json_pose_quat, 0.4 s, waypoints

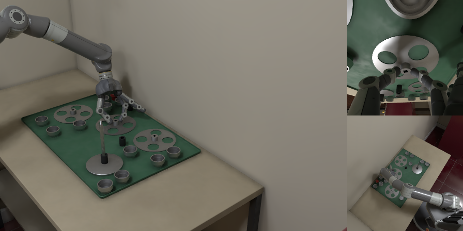R 653 299 36, 14 -44 -89, 97 25 3, 24, tips 0 -24 176, 30 124 157, 0 24 178, -30 124 158. Base. Camera 653 -1401 999, 13 86 -49, 99 -15 0
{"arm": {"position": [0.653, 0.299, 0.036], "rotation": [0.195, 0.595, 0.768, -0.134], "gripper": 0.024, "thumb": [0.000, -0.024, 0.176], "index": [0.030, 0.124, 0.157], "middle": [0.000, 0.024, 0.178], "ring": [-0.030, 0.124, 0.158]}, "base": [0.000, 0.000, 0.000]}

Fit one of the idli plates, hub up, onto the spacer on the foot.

{"arm": {"position": [0.653, 0.299, 0.041], "gripper": 0.006, "thumb": [0.000, -0.002, 0.166], "index": [0.030, 0.112, 0.167], "middle": [0.000, -0.013, 0.161], "ring": [-0.030, 0.111, 0.168]}}
